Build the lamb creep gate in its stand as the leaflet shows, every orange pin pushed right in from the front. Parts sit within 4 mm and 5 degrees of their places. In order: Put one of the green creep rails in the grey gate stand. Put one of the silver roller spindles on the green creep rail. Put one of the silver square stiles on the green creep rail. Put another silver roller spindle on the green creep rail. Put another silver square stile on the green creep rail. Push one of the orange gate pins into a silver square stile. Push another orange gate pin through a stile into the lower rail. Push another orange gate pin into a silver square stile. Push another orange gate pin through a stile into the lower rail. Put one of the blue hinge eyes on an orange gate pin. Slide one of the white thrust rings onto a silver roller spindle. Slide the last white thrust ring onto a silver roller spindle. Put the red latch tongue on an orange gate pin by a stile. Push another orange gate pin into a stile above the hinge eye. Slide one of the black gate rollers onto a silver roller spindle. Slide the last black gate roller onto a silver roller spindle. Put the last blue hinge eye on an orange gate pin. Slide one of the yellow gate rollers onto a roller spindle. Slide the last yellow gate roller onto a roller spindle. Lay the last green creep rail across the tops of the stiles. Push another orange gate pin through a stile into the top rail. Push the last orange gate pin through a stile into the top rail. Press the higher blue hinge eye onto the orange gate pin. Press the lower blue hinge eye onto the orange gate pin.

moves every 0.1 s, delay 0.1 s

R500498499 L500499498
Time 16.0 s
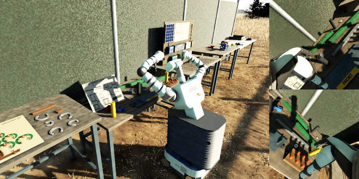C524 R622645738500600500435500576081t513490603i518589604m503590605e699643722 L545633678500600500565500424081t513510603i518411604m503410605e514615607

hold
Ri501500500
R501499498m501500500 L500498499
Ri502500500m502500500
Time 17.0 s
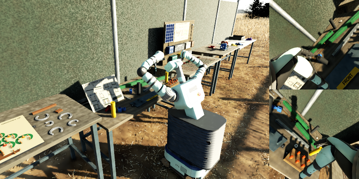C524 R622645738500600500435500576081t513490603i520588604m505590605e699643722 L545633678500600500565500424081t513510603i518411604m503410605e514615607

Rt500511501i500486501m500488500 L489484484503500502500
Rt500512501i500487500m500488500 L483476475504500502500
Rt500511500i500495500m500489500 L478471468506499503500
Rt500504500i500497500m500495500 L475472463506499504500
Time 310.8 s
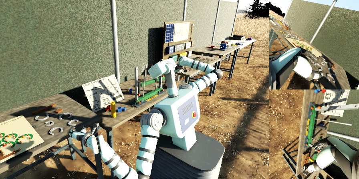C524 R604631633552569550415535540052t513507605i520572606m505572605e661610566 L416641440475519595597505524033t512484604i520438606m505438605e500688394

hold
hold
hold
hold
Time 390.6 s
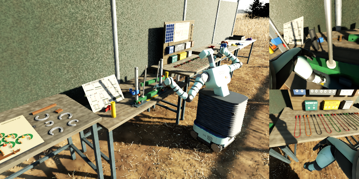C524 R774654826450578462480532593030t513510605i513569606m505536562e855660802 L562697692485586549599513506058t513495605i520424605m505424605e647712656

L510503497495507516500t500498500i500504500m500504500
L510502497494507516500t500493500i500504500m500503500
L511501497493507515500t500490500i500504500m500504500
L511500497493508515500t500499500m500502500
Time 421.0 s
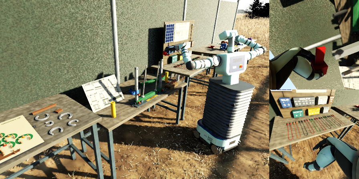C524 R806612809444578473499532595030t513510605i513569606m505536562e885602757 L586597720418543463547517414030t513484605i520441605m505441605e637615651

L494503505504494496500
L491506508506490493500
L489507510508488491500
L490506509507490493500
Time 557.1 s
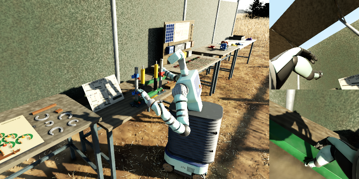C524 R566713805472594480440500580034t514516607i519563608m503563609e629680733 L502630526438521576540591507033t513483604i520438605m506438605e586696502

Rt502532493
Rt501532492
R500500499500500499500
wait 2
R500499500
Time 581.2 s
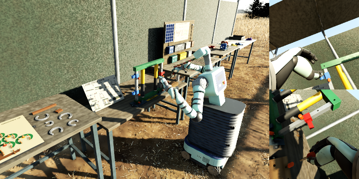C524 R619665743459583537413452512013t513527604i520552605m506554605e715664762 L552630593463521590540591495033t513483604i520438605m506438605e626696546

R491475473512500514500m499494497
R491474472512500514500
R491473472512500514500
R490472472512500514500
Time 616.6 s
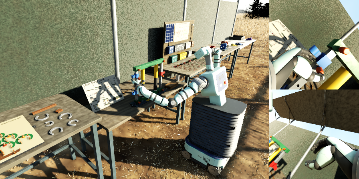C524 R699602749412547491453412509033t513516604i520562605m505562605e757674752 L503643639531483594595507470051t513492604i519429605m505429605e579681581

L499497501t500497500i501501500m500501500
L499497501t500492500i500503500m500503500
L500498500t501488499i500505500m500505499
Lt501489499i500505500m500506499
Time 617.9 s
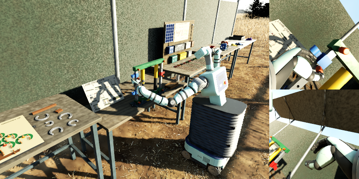C524 R699602749412547491453412509033t513516604i520562605m505562605e757674752 L502643639531483594595507470049t513491604i520429605m505430605e579680582

hold
hold
hold
Li500500501
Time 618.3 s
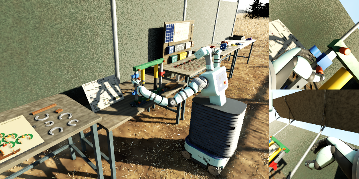C524 R699602749412547491453412509033t513516604i520562605m505562605e757674752 L502643639531483594595507470054t513493604i521424604m505429605e579680582

L503498499i500501501
L503499499i500502501
L502502499500500501500i500503500
L502503500
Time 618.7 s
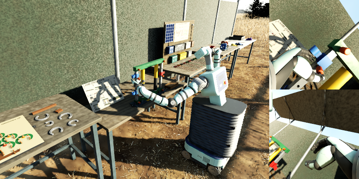C524 R699602749412547491453412509033t513516604i520562605m505562605e757674752 L503644639531483594595507470054t513493604i520426605m505428605e579681582

L501504499i500503500
L498504490
L495505478
L493508473499500500500
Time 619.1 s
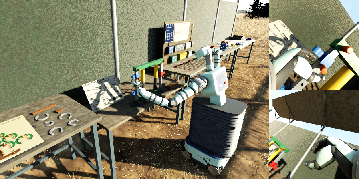C524 R699602749412547491453412509033t513516604i520562605m505562605e757674752 L502646634531483594595507470053t513493604i520428605m505428605e579681581

L493513475497500500500
L496527480493500501500
L499541485491500501500
L502548487491500501500
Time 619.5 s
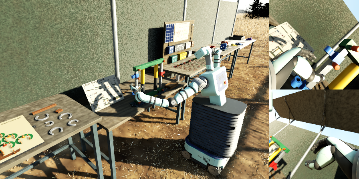C524 R699602749412547491453412509033t513516604i520562605m505562605e757674752 L499659625531492595595505469053t513493604i520428605m505428605e579679579

L505549487493499502500
L505549493495499502500
L504549502497498502500
L503539510499498502500
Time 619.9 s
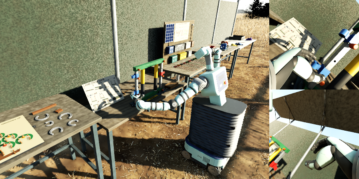C524 R699602749412547491453412509033t513516604i520562605m505562605e757674752 L500682623529500596595506471053t513493604i520428605m505428605e582685580

L501526514
L500512510500499501500
L501502504
hold
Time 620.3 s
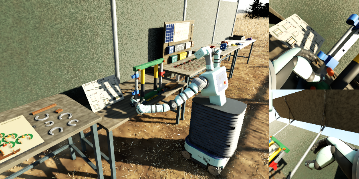C524 R699602749412547491453412509033t513516604i520562605m505562605e757674752 L500690627528500596596508472053t513493604i520428605m505428605e583688584

hold
L503498507t500499500i500501500m500501500
L505498516t500496500m500502500
L506498519500500499500t500499500m500501500
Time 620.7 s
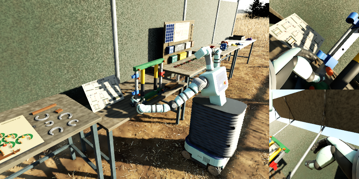C524 R699602749412547491453412509033t513516604i520562605m505562605e757674752 L501690630528500596596507472051t513492604i520429605m505429605e584690585

L506498519
L505497517
L504496513
L503495507
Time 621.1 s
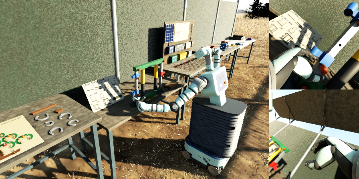C524 R699602749412547491453412509033t513516604i520562605m505562605e757674752 L503690638528500596596506472050t513492604i520429605m505430605e586693586

L502494502
L501493500
L501493500
hold
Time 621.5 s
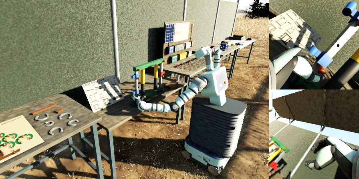C524 R699602749412547491453412509033t513516604i520562605m505562605e757674752 L503688639528500596596506472050t513492604i519430605m505430605e586694586

hold
hold
L500496500t500496500i502503500m500504500
L499496500t500497500i501501500m500502500
L499496500t500492500i501503500m500504500
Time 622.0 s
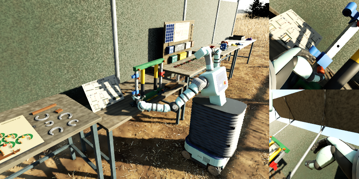C524 R699602749412547491453412509033t513516604i520562605m505562605e757674752 L503688639528500596596506472047t513491604i519432605m505431605e586693586

L499496501
Lt500492499i501502499m500503499
Lt501492499m500503499
L501497500t501498500i501499500m500499500
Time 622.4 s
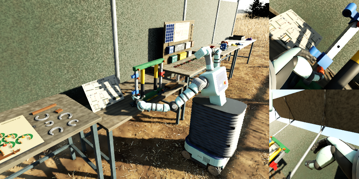C524 R699602749412547491453412509033t513516604i520562605m505562605e757674752 L502688639528500596596506472042t512489604i518435605m505435605e585693587

Li502498501
hold
Lt501497500
Lt501499500i502497500m500497500
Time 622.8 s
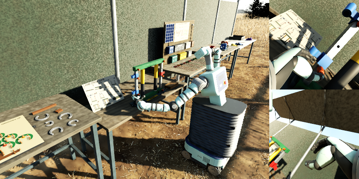C524 R699602749412547491453412509033t513516604i520562605m505562605e757674752 L502688639528500596596506472044t512490605i519434606m505434605e585693587

Lt501501500i503494500m500496500
L502497500i503493500
L503497499t501501500
L503498499t500501500i503495499
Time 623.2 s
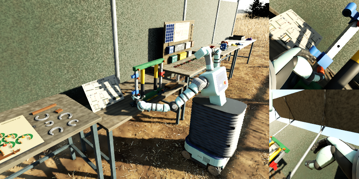C524 R699602749412547491453412509033t513516604i520562605m505562605e757674752 L503688639528500596596506472049t513491605i520430606m505430605e586693586

L502499500i502496499
L502501500
L501502497
L500503494
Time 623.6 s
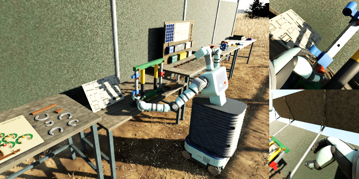C524 R699602749412547491453412509033t513516604i520562605m505562605e757674752 L503689638528500596596506472051t513492605i521427605m505430605e586693587

L497502485
L495500475i500501500
L499497471i499502500
L505496472i499503500
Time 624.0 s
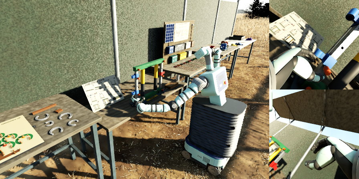C524 R699602749412547491453412509033t513516604i520562605m505562605e757674752 L501690629528500596596507472051t513492605i521427605m505430605e584690584

L514494474
L522492475
L526492476
L526492477
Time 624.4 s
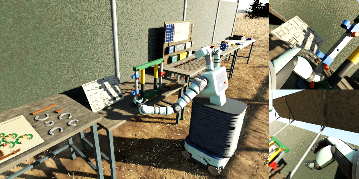C524 R699602749412547491453412509033t513516604i520562605m505562605e757674752 L509688618527500596596506473050t513492605i521429605m505430605e592694574

L518493485
L507497494
hold
hold
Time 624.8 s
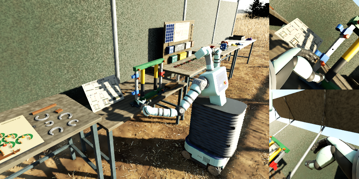C524 R699602749412547491453412509033t513516604i520562605m505562605e757675752 L513686613528500596596506472050t513492605i521429605m505430605e596695570

L493498505
L484498510501500501500
L477503519
L474507525500500500500
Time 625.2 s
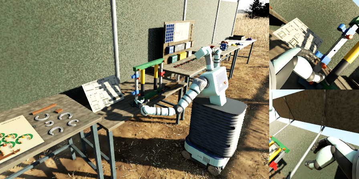C524 R699602749412547491453412509033t513516604i520562605m505562605e757674752 L507687618528499596596508472050t513492605i521429605m505430605e589692576

L478506524
L486503519499500500500
L494501510
hold
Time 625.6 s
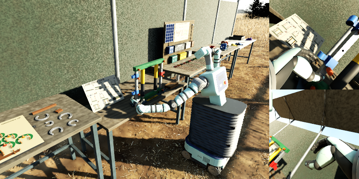C524 R699602749412547491453412509033t513516604i520562605m505562605e757674752 L500690627529499596596507471050t513492605i521429605m505430605e582687584

L501498500
hold
L502498501
L503498508
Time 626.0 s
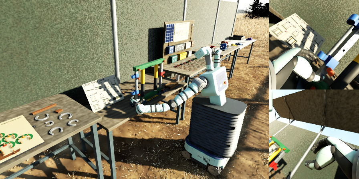C524 R699602749412547491453412509033t513516604i520562605m505562605e757674752 L500690627529500596596507472050t513492605i521429605m505430605e582687584

L505498515
L506498519
L506498519
L506497516
